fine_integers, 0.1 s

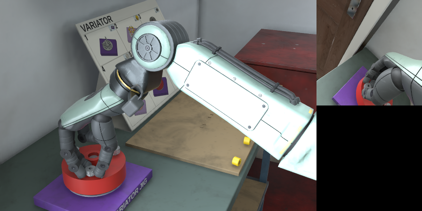R 609 26 891, 0 0 -100, 97 22 0, 11, tips 20 41 148, 31 71 150, 8 71 150, -14 48 77. Camera 237 451 1278, 44 -79 -43, -88 -48 0
60937,2585,89128,19551,24533,13,1074,2045,4100,14819,3056,7072,14970,794,7095,14969,-1371,4826,7749

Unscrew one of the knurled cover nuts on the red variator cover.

60977,2533,89139,15841,27137,-28,0,2167,5842,14221,2925,6238,14700,786,6141,14549,-1370,4825,7414
